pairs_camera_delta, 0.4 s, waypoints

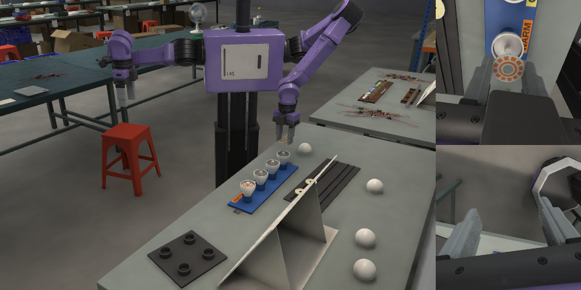R -341 -170 1383, 1 90 43, 16 -42 89, 75. L 270 -24 1488, 0 90 43, -76 -28 58, 41. Base. Camera 770, -1 -90 -43

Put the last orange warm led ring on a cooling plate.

R: position x=+0 y=+0 z=+0 | L: position x=+0 y=+38 z=+17 rotation rx=+0.0 ry=+0.2 rz=-0.4 grip=-5 | base forward=+0 left=+0 turn_left=+0.0
